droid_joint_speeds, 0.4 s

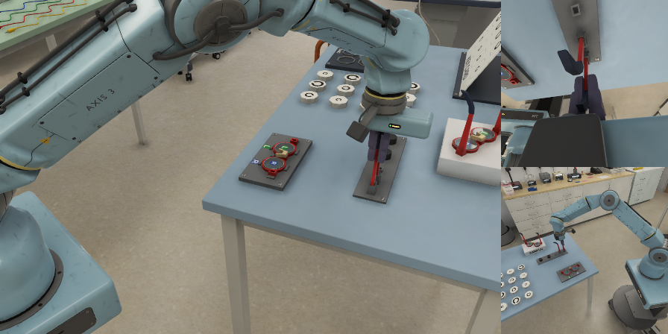R joints 39 52 28 73 -47 75 -51, 624 -260 89, -4 -1 -100, 38 -92 0, 5. Torso joints 489. Base. Camera 35 -595 534, 54 61 -58, 73 -69 -4

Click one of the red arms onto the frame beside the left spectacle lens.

[-0.02, -0.12, 0.11, 0.07, -0.04, 0.08, -0.41, 1.00, 0.000, 0.000, 0.000, 0.000]
